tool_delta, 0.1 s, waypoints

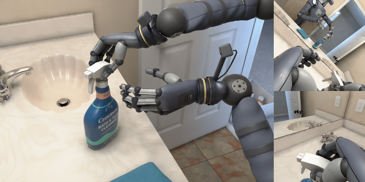R -97 415 642, -48 80 -37, -79 -20 58, 21, tips 16 27 124, 24 64 125, 5 62 125, -12 61 121, -27 58 109. L 3 388 559, -79 6 60, 61 0 80, 80, tips 15 1 124, 21 -95 125, 4 -95 125, -13 -95 122, -27 -92 108. Camera 663, 0 60 80, 100 0 0

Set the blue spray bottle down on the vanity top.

R499498499500500500507t500496500i501504500m500504500r500504500l500504500 L500501499500500500501t500500500i500500500m500500500r500500500l499496498
